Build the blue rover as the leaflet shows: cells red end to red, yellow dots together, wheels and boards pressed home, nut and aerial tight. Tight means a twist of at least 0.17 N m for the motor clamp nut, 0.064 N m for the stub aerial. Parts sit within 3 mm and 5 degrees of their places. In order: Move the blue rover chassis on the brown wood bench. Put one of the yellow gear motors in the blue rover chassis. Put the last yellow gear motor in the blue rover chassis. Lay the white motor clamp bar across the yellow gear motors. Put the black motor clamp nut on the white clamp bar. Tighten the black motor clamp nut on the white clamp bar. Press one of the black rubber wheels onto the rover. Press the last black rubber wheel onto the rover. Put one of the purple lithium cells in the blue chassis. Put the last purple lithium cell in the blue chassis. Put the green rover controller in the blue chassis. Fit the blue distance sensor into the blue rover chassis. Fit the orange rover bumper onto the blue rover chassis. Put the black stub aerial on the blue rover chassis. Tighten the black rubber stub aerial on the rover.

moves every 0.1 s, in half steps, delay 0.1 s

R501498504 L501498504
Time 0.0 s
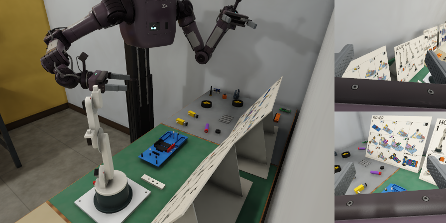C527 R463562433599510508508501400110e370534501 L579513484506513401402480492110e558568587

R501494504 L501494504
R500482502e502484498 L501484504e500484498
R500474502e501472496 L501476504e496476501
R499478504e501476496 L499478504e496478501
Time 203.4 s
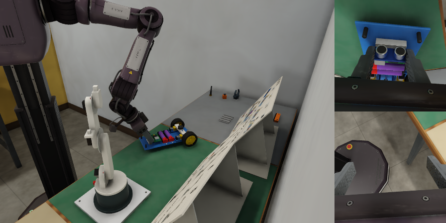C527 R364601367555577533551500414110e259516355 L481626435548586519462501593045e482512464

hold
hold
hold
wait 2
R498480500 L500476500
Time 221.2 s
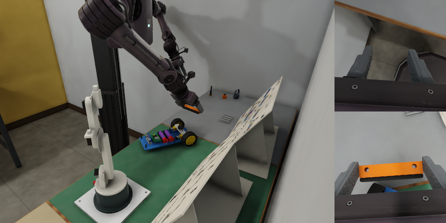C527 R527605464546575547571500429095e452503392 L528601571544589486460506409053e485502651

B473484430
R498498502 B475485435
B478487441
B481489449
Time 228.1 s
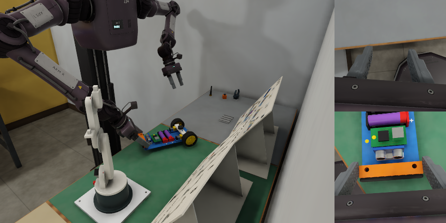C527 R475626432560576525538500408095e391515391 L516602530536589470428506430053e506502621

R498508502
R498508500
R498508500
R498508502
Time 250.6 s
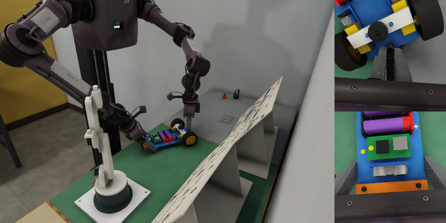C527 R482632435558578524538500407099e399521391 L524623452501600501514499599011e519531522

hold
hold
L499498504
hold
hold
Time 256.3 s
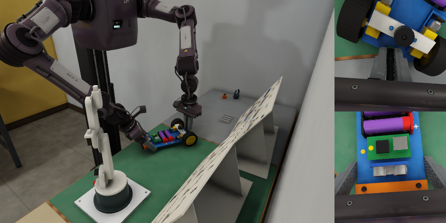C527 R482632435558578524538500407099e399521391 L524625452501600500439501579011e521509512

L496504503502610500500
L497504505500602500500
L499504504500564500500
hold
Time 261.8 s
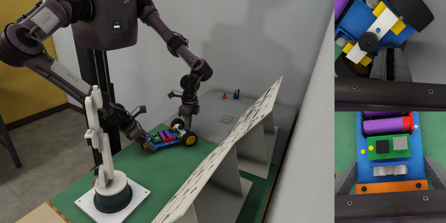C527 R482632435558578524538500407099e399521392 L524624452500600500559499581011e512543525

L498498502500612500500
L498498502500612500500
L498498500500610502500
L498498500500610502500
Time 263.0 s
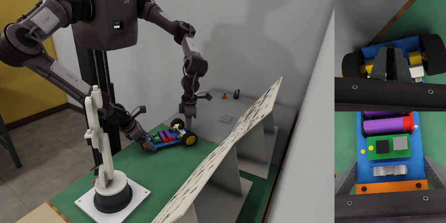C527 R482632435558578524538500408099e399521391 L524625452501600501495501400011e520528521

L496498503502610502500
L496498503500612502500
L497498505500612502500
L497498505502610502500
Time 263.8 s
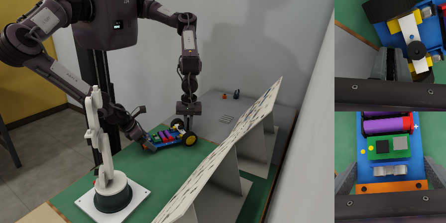C527 R482632435558578524538500408099e399521391 L524625452501600500402501518011e522517516

L498498502502610500500
L498498502500610500500
L500498502500610500500
L500498502502610500500
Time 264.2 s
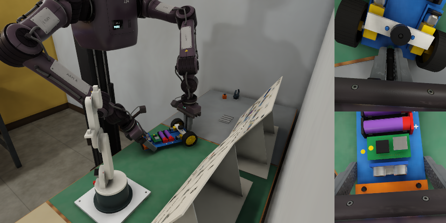C527 R482632435558578524538500408099e399521391 L523625452501600500449500586011e521510512

L500498502500604500500
L500498502500564500500
L500498502500520500500
hold
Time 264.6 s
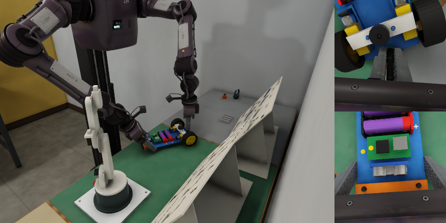C527 R482632435558578524538500407099e399521391 L524625452501600500507500600011e519504508

hold
L498498502500500500510
L498498502500500500507
hold
hold
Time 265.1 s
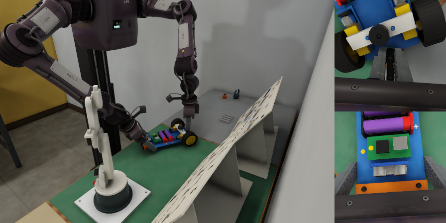C527 R482632435558578524538500407099e399521391 L524625452501600500507500600019e519504508

hold
hold
L499498504500474500500
L499498504500428500500
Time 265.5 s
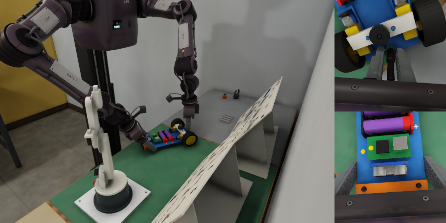C527 R482632435558578524538500407099e399521391 L524625452501600500504499600018e519504508

L501498504500396498500
L501498504498386498500
L501500504498386498500
L499500504500386500500
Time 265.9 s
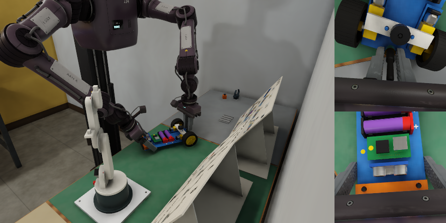C527 R482632435558578524538500407099e399521391 L524624452501600500433501574018e521509512

L498498502500386500500
L498498502498388498500
L499498504498388498500
L499498504500386500500
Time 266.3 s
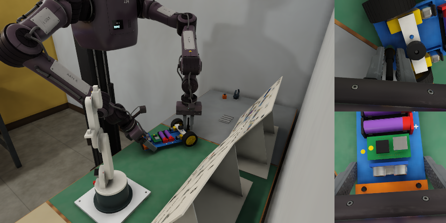C527 R482632435558578524538500407099e399521391 L524624452501600500400501496018e522517516

L501500504500386500500
L499500504500388498500
L499498504498386498500
L498498502498386498500
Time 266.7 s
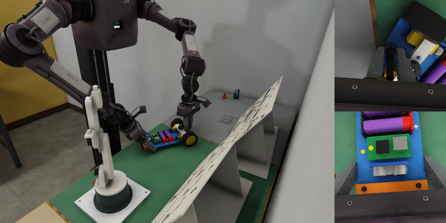C527 R482632435558578524538500407099e399521391 L524625452501600501439501421018e521524519

L498498502500386500500
L498498502500388500500
L498500502498388498500
L499500504498386498500
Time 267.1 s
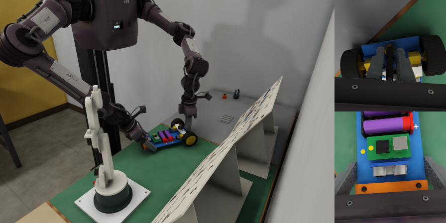C527 R482632435558578524538500407099e399521391 L524625452501600501522501402018e519529521

L499498504500386500500
L498498502500386500500
L498498502498388500500
L499498504498388498500
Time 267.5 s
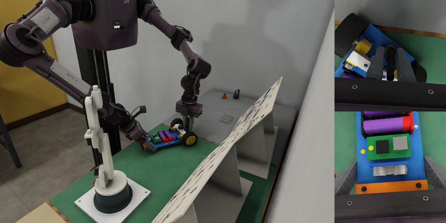C527 R482632435558578524538500407099e399521391 L524625452500600501589500454018e517535522

L499498504500386498500e489512498
L498498502500386500500
L498498500498386500500
L498500502498386500500
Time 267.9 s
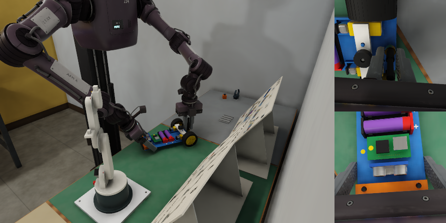C527 R482632435558578524538500407099e399521391 L524624452501600501592499539018e515539524

L499498504500388500500
L499498504500388500500
L498500502500386498500
L498498502500386498500
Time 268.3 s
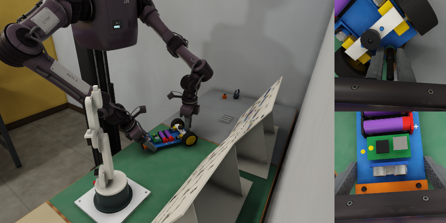C527 R482632435558578524538500407099e399521391 L524625452500600501529499596018e511544525

L498498502498412498489
L499498504498458498500
L499498504500490500500
hold
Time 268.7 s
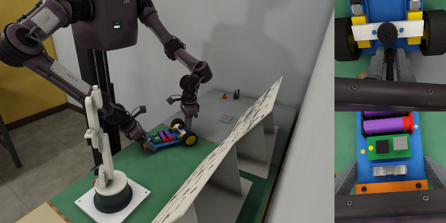C527 R482632435558578524538500407099e399521391 L524625452501600500478500598018e508548526

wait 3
L501498504500500500496
hold
hold
L498498502500550500500
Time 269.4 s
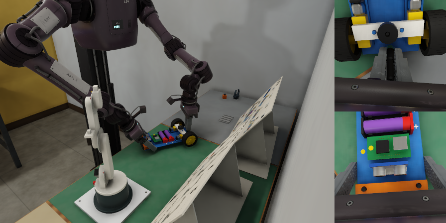C527 R482632435558578524538500408099e399521391 L524625452501600500478500598011e508547525

L498498502500598500500
L498498502500612500500
L500498502500612500500
L498498502500614502500
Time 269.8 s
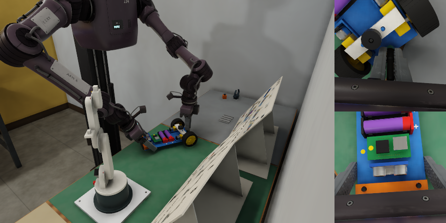C527 R482632435558578524538500408099e399521391 L524625452501600500546499589011e511544525

L498498502500614502500
L498498500500614502500
L498498500500614502500
L498498500500614502500
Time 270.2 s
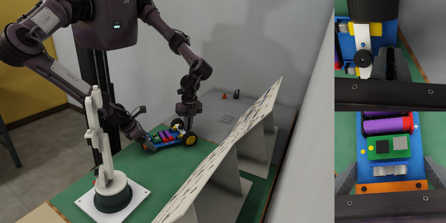C527 R482632435558578524538500407099e399521391 L524625452501600501598499521011e514540524

L498498500500612502500
L498498500500612500500
L496498501500614500500
L496498501500614502500
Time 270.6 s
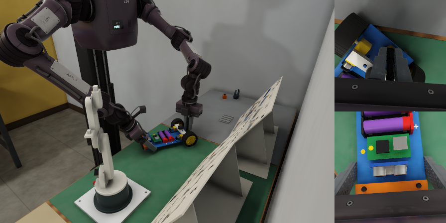C527 R482632435558578524538500407099e399521392 L524625452501600501579500439011e517536523

L496498501500614502500
L496498503500614502500
L496498503500614502500
L496498503500614502500
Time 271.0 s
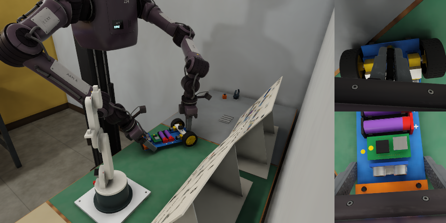C527 R482632435558578524538500408099e399521391 L524625452501600501504501400011e519531521

L496498503502614502500e502470481
L496498503502614502500
L496498503500614502500
L496498503500614502500
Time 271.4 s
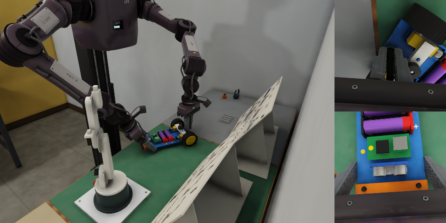C527 R482632435558578524538500408099e399521391 L524625452501600501426501433011e521525519

L497498505502614500500
L497498505502614500500
L499498504502614502500
L498498502502614502500
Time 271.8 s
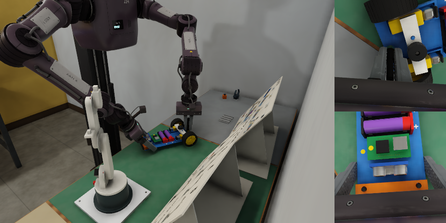C527 R482632435558578524538500408099e399521391 L524625452501600500401501515011e522518517

L498498502500614500500
L498498502500614500500
L500498502502612500500
L500498502500612500500
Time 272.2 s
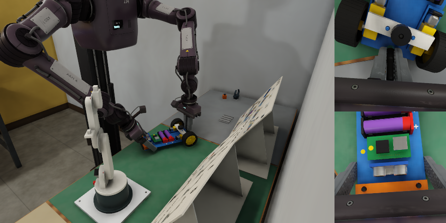C527 R482632435558578524538500408099e399521391 L524625452501600500448500585011e521512513

L498498502500606500500
L500498502500566500500
L500498502500524500500
hold
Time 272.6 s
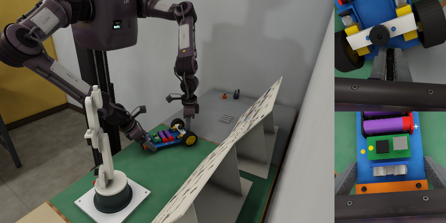C527 R482632435558578524538500407099e399521391 L523625452501600500506500600011e520506509

hold
L501498504500500500510
L501498504500500500507
hold
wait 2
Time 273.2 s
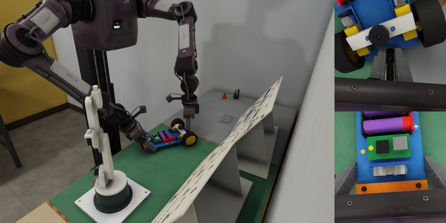C527 R482632435558578524538500407099e399521391 L524625452501600500507500600017e520506509

hold
L498498502500494500500
L498498502500464500500
L498498502500430500500
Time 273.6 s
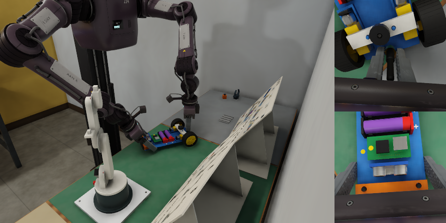C527 R482632435558578524538500407099e399521391 L524625452501600501501499600018e520506509

L498500502498416498500
L499500504498414498500
L499498504500414500500
L501498504500420500489
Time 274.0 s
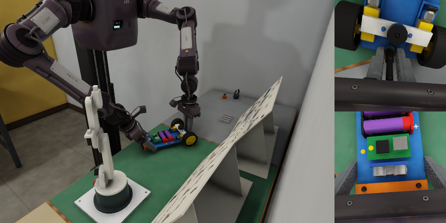C527 R482632435558578524538500407099e399521391 L524625452501600500442500581018e521511512

L498498502500450500500
hold
L498498502
hold
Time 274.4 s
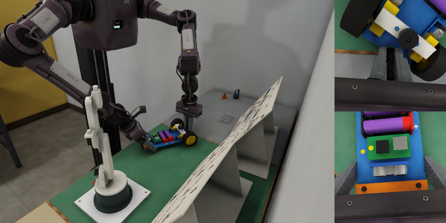C527 R482632435558578524538500407099e399521391 L524625452501600501420500560011e521514514

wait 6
L496500503
hold
hold
L496500503500542500500
L496500503500584500500
L496500503500598500500
L499500504500592502500
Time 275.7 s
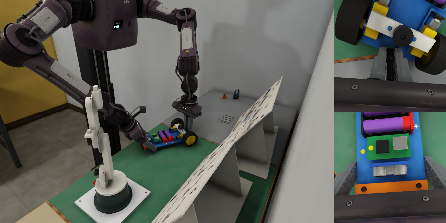C527 R482632435558578524538500407099e399521391 L524625452501600501442500581011e521511512

L499498504500556502500
L501498504500518500500
hold
hold
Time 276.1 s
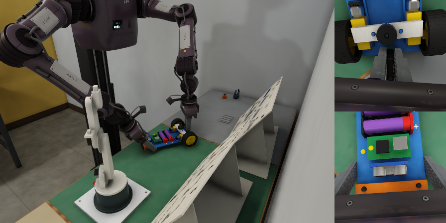C527 R482632435558578524538500407099e399521391 L523625452501600500481500598011e520508511

hold
hold
L503498504
hold
hold
R498498502500500500511 L503498504500502500510
L503498504500502500507
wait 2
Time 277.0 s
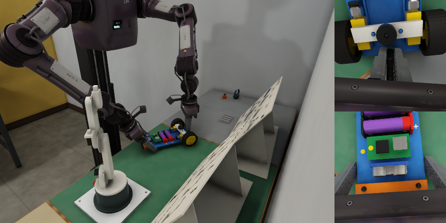C527 R482632435558578524538500407109e399521391 L523625452500600500482500598011e520508511

hold
hold
L498498502
hold
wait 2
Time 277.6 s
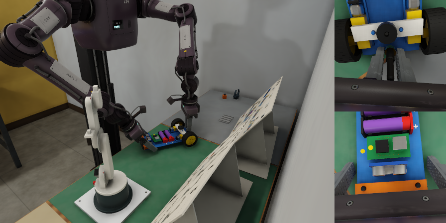C527 R482632435558578524538500407110e399521391 L524625452500600501482500598018e520508510

hold
hold
hold
L496498503
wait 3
R500474502 L500480502
R496448503 L498458502
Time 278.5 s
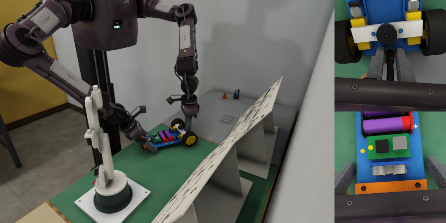C527 R482632435558578524538500407110e399521391 L523625452500600501482500598018e520508510

R482422499 L499434504
R461406497 L499418506498496498500
R440402495 L509422515486484492500
R426406494 L519436527473472489540
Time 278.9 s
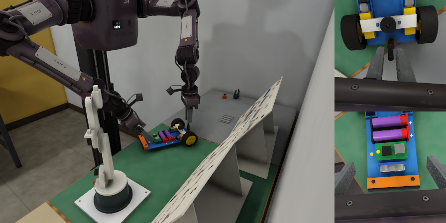C527 R478616434558578524538500407110e387511391 L524612452501600500481501598018e524498514

R422408495 L530442539465464488540
R426414496 L538446548459460488540
R444432496 L538448550455460490540
R463454499 L533452543458464494540
